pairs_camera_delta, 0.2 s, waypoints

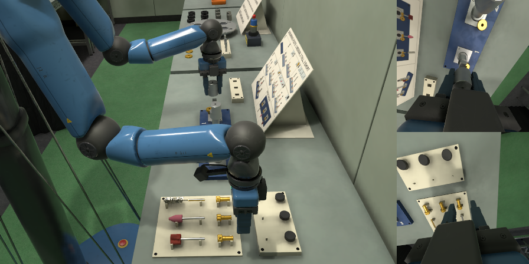R 99 199 738, 5 82 57, -1 58 -82, 36. L 54 -156 1223, 5 82 57, -99 11 -7, 38. Base. Camera 707, -5 -82 -57

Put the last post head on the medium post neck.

R: position x=+0 y=+0 z=+0 rotation rx=-0.2 ry=+0.6 rz=+0.2 | L: position x=+6 y=+9 z=-8 rotation rx=+0.4 ry=+5.4 rz=+3.8 grip=-38 | base forward=+0 left=+0 turn_left=+0.0
